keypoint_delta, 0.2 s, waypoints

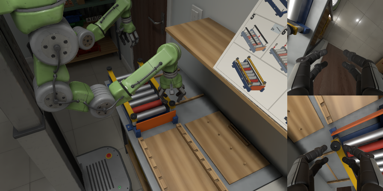R 100 671 701, 10 99 10, -99 10 1, 39, tips 19 -27 147, 18 28 146, -18 27 146, -18 -27 147. L -117 653 1190, 3 100 8, -80 -3 60, 40, tips 18 28 146, 18 -28 147, -18 -28 147, -18 28 147. Base. Camera 799, -3 68 73, 100 5 0

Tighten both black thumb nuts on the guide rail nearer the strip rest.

R499503499491502522489501477t500500500i500500500m500500500r500501499 L514502474479500476509498523t500501500i500500500m500500500r500500500 B500500500
